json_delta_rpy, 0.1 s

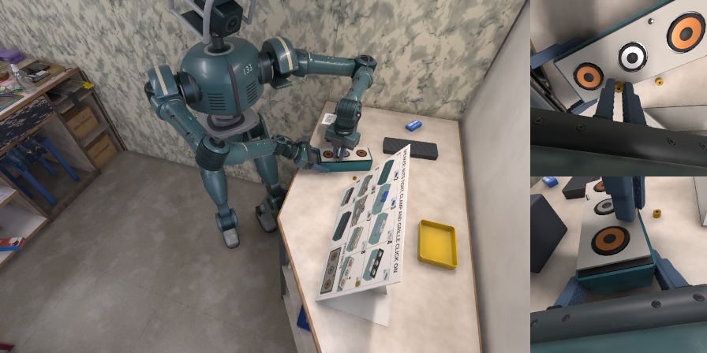R 328 268 18, 36 81 -47, 91 -41 0, 80. L 372 296 73, 0 -1 -100, 88 47 0, 12. Base. Camera 987 -227 830, -63 23 -74, 40 91 -6

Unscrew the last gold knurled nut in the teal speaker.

{"right": {"grip": 0.64}, "left": {"rotation": {"roll": 0.2, "pitch": 0.3, "yaw": 12.8}, "grip": 0.08}}
